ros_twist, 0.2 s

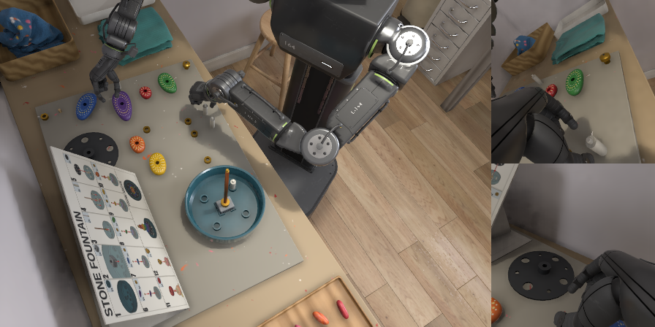R 471 -452 124, 24 36 -90, 90 -42 8, 15, tips 13 20 104, 13 59 106, 5 36 62, -9 34 55, -18 33 50. L 294 -235 86, -11 -1 -99, -3 100 0, 22, tips 13 -14 104, 13 -60 105, 6 -37 62, -8 -34 55, -17 -33 50. Base. Camera 884 227 1068, -43 -21 -88, -55 83 7

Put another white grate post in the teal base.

right_twist: {linear: {x: 0.000, y: 0.000, z: 0.000}, angular: {x: 0.00, y: 0.00, z: 0.00}}
right_gripper: {position: 0.015}
right_thumb: {thumb_x: 0.000, thumb_y: 0.000, thumb_z: 0.000}
right_index: {index_x: 0.000, index_y: 0.000, index_z: 0.000}
right_middle: {middle_x: 0.000, middle_y: 0.000, middle_z: 0.000}
right_ring: {ring_x: 0.000, ring_y: 0.000, ring_z: 0.000}
right_little: {little_x: 0.000, little_y: 0.000, little_z: 0.000}
left_twist: {linear: {x: -0.001, y: 0.000, z: -0.002}, angular: {x: 0.00, y: 0.00, z: 0.00}}
left_gripper: {position: 0.020}
left_thumb: {thumb_x: 0.000, thumb_y: 0.000, thumb_z: 0.000}
left_index: {index_x: 0.000, index_y: 0.000, index_z: 0.000}
left_middle: {middle_x: 0.000, middle_y: 0.000, middle_z: 0.000}
left_ring: {ring_x: 0.000, ring_y: 0.000, ring_z: 0.000}
left_little: {little_x: 0.000, little_y: 0.000, little_z: 0.000}
cmd_vel: {linear: {x: 0.000, y: 0.000}, angular: {z: 0.00}}
